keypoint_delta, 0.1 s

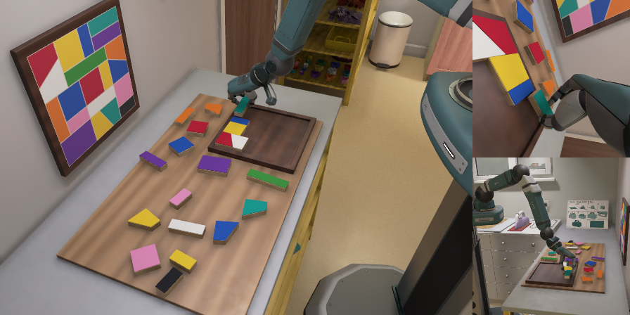R 21 678 1023, 10 90 42, -97 0 23, 14, tips 16 26 124, 15 64 125, 7 45 64. Base. Camera 746, 0 66 75, 100 0 0

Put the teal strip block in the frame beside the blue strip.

R501501500487500505513500499t501506499i501495499m500500500 B500500500
